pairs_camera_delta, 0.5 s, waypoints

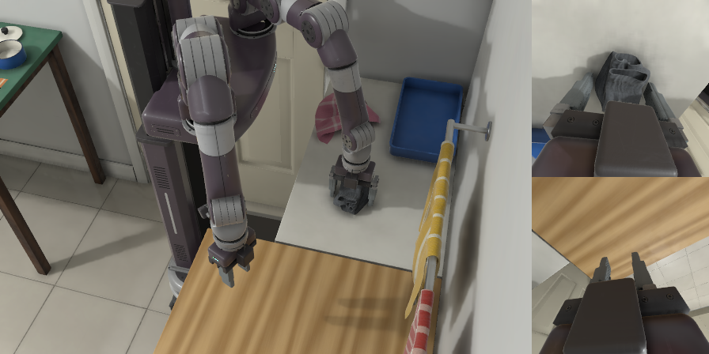R -65 207 1310, 4 67 74, -64 59 -49, 40. L 229 48 1612, 4 66 75, -94 -23 25, 94. Base. Camera 2070, -4 -66 -75

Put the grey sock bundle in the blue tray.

R: position x=+0 y=+0 z=+0 | L: position x=+0 y=+3 z=+3 grip=-13 | base forward=+0 left=+0 turn_left=+0.0
